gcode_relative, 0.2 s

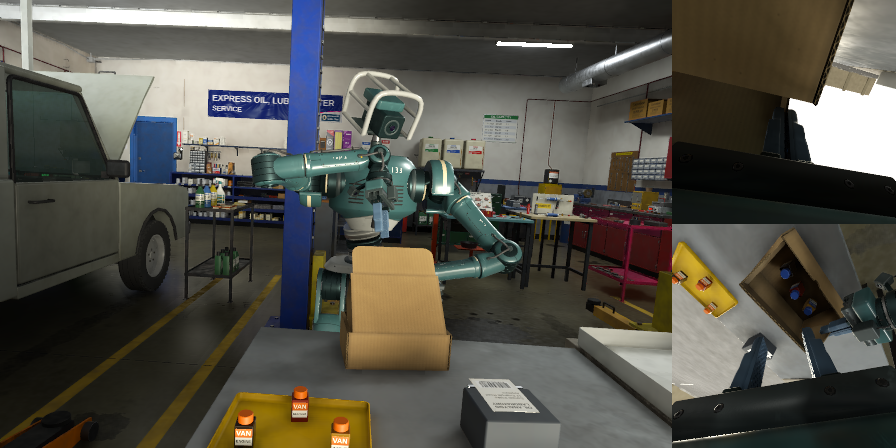R 426 -11 1097, 46 6 -89, -82 42 -40, 42. L 470 122 919, 99 9 -12, -9 100 -2, 2. Base. Camera 1568 -148 1243, -99 2 -12, 1 100 5

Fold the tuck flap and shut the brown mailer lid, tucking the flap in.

T1 G91 G1 X27.9 Y11.4 Z13.1 A-3.6 B7.0 C8.6 S77.6
T2 G91 G1 X0.0 Y0.0 Z0.0 A0.0 B0.0 C0.0 S4.4
